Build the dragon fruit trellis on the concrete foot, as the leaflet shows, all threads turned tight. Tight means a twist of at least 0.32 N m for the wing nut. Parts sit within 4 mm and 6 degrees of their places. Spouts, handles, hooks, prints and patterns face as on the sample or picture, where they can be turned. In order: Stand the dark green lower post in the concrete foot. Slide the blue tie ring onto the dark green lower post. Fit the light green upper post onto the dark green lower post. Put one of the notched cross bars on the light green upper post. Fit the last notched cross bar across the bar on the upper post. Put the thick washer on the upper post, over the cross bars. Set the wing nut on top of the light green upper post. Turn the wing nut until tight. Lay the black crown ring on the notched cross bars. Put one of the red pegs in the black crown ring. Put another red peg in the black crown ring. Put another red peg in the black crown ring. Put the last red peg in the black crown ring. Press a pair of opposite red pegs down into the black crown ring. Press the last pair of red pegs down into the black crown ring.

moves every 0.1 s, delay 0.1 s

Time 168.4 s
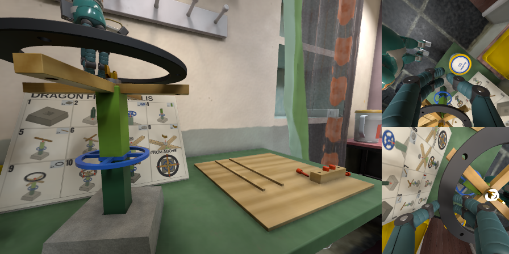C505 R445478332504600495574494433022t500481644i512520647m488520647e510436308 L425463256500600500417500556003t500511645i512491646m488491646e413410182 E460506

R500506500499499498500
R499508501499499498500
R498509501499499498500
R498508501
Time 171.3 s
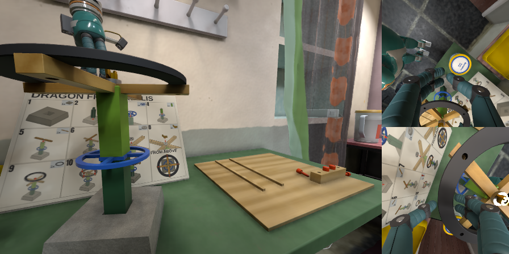C505 R444484333507600494575491434035t500474645i512526646m488526647e508440308 L425463256500600500417500556003t500511645i512491646m488491646e413410182 E460506

Rt500499501
hold
hold
R500500501
R499500501
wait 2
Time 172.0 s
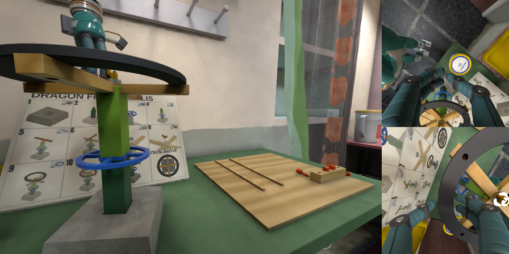C505 R444484333507600494575491434038t500472646i512526647m488527647e508440308 L425463256500600500417500556003t500511645i512491646m488491646e413410182 E460506

R500500501
hold
R501500499
R502500498
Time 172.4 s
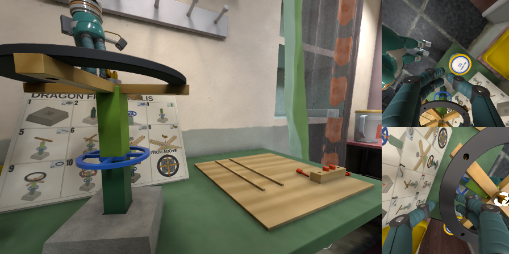C505 R444484333507600494575491434038t500472646i512526647m488527647e508440308 L425463256500600500417500556003t500511645i512491646m488491646e413410182 E460506

hold
hold
hold
R501490499t500506500i500495500m500495500
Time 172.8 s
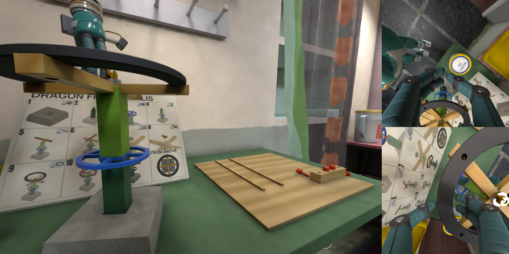C505 R445484333507600494575491434038t500472646i512526647m488527647e509439309 L425463256500600500417500556003t500511645i512491646m488491646e413410182 E460506

R505480498500501500500
R517476499500503501500i500495500m500495500
R531480503499505502500t500504499m500498500e540480516
R543487507499506503500t500510497i500493498m500493498
